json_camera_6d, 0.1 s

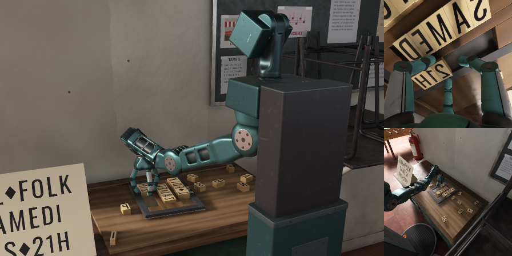R -183 253 1691, 2 98 19, -65 16 -75, 57, tips 0 -38 153, 29 16 151, -34 20 153. Base. Camera 765, 1 -96 -28
{"arm": {"position": [-0.183, 0.253, 1.691], "rotation": [0.761, 0.105, -0.640, -0.648, 0.158, -0.745], "gripper": 0.057, "thumb": [0.000, -0.038, 0.153], "index": [0.029, 0.016, 0.151], "middle": [-0.034, 0.020, 0.153]}, "base": [0.000, 0.000, 0.000]}

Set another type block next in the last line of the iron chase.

{"arm": {"position": [-0.182, 0.244, 1.689], "rotation": [0.758, 0.104, -0.644, -0.652, 0.158, -0.742], "gripper": 0.057, "thumb": [0.000, -0.038, 0.152], "index": [0.029, 0.017, 0.151], "middle": [-0.033, 0.019, 0.153]}, "base": [0.000, 0.000, 0.000]}
